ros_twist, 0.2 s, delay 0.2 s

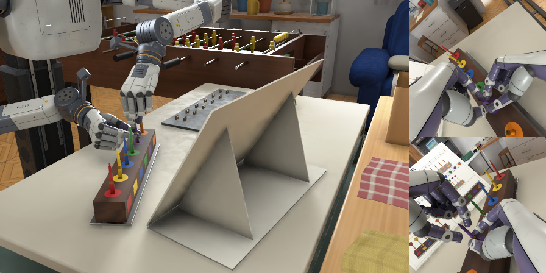R 452 -54 73, 77 58 -27, 60 -80 0, 0, tips 15 37 125, 16 55 125, 6 45 64, -10 42 57, -22 41 53. L 455 -49 108, 0 0 -100, -37 93 0, 4, tips 15 -33 125, 16 -60 126, 6 -44 75, -10 -40 66, -21 -39 59. Base. Camera 1149 -628 448, -58 71 -40, 77 63 0

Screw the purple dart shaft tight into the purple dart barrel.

right_twist: {linear: {x: 0.000, y: 0.000, z: 0.000}, angular: {x: 0.00, y: 0.00, z: 0.00}}
right_gripper: {position: 0.000}
right_thumb: {thumb_x: 0.000, thumb_y: 0.000, thumb_z: 0.000}
right_index: {index_x: 0.000, index_y: 0.000, index_z: 0.000}
right_middle: {middle_x: 0.000, middle_y: 0.000, middle_z: 0.000}
right_ring: {ring_x: 0.000, ring_y: 0.000, ring_z: 0.000}
right_little: {little_x: 0.000, little_y: 0.000, little_z: 0.000}
left_twist: {linear: {x: 0.005, y: 0.000, z: -0.001}, angular: {x: 0.00, y: 0.01, z: 1.96}}
left_gripper: {position: 0.004}
left_thumb: {thumb_x: 0.000, thumb_y: 0.000, thumb_z: 0.000}
left_index: {index_x: 0.000, index_y: 0.000, index_z: 0.000}
left_middle: {middle_x: 0.000, middle_y: 0.000, middle_z: 0.000}
left_ring: {ring_x: 0.000, ring_y: 0.000, ring_z: 0.000}
left_little: {little_x: 0.000, little_y: 0.000, little_z: 0.000}
cmd_vel: {linear: {x: 0.000, y: 0.000}, angular: {z: 0.00}}
